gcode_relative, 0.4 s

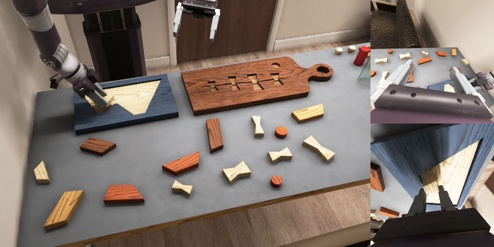R 331 -96 70, 2 43 -90, -100 5 0, 33. L 404 204 309, 76 -43 -48, -45 -89 9, 94. Base. Camera 1165 -41 828, -64 18 -75, 28 96 -1

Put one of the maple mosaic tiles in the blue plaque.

T1 G91 G1 X2.1 Y-5.9 Z-13.2 A-0.2 B-0.4 C-0.5 S23.4
